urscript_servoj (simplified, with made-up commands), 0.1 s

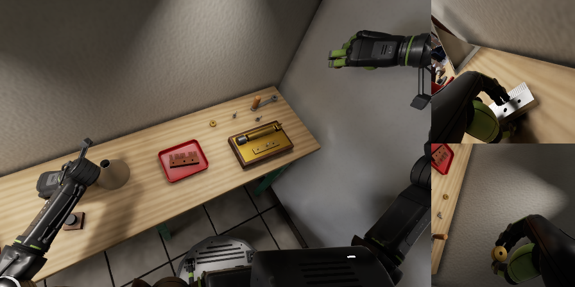R joints 123 46 -71 69 109 -83 -60, 540 -253 409, 66 -4 -75, 14 99 7, 20, tips 15 29 124, 24 65 125, 6 64 125, -10 43 56, -22 42 51. L joints 120 82 -125 107 47 -99 107, 398 570 21, 1 18 -98, -8 -98 -18, 34, tips 15 -22 124, 23 -71 126, 6 -71 125, -10 -41 65, -22 -39 59. Torso joints 246. Base. Camera 111 175 799, 47 -15 -87, -12 -99 10
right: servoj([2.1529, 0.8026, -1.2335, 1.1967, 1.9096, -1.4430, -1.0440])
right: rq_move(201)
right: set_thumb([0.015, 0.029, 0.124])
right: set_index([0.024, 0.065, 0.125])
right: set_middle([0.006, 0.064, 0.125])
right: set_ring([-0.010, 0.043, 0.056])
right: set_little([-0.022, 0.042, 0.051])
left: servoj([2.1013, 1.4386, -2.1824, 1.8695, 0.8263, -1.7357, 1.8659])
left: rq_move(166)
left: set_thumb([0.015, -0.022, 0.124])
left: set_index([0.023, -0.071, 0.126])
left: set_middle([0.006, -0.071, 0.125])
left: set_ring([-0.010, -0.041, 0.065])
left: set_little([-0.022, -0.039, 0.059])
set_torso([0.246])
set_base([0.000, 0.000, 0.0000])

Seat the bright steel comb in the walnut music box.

right: rq_move(240)
right: set_thumb([0.016, 0.043, 0.120])
right: set_index([0.022, 0.057, 0.123])
right: set_middle([0.006, 0.059, 0.123])
right: set_ring([-0.011, 0.042, 0.056])
right: set_little([-0.022, 0.041, 0.051])
left: servoj([2.1014, 1.4381, -2.1824, 1.8675, 0.8271, -1.7342, 1.8649])
left: rq_move(189)
left: set_thumb([0.015, -0.026, 0.124])
left: set_index([0.023, -0.065, 0.126])
left: set_middle([0.006, -0.066, 0.125])
left: set_ring([-0.010, -0.041, 0.066])
left: set_little([-0.021, -0.039, 0.059])
set_base([0.000, 0.000, -0.0001])
